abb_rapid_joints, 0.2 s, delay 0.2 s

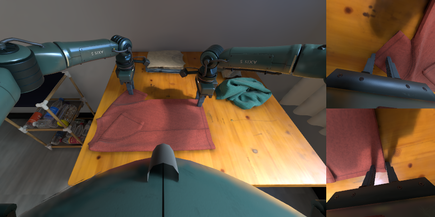R joints 93 31 -109 84 -85 73 -38, 517 -158 765, 0 1 -100, 100 0 0, 30. L joints 89 19 -105 57 -82 77 -53, 593 151 765, -1 0 -100, -100 -1 1, 30. Torso joints 277. Base. Head 0 50. Camera 106 0 1201, 64 0 -76, 0 -100 0
T_ROB_R: MoveAbsJ [92.7,31.2,-108.8,84.2,-85.4,72.6,-38.0], vmax, fine, tool0;
T_ROB_R: g_MoveTo 29.6;
T_ROB_L: MoveAbsJ [88.7,18.9,-105.0,56.6,-82.0,76.9,-52.8], vmax, fine, tool0;
T_ROB_L: g_MoveTo 30.1;
Set_torso [277.1];
Set_base [0.0,0.0,0.0];
Set_head [0.0,49.9];

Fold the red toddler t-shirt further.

T_ROB_R: MoveAbsJ [92.7,31.4,-108.8,84.6,-85.6,72.5,-37.8], vmax, fine, tool0;
T_ROB_R: g_MoveTo 23.6;
T_ROB_L: MoveAbsJ [88.5,19.2,-105.1,57.0,-82.3,76.5,-52.6], vmax, fine, tool0;
T_ROB_L: g_MoveTo 24.1;
Set_base [0.1,0.0,0.0];
Set_head [0.1,49.9];
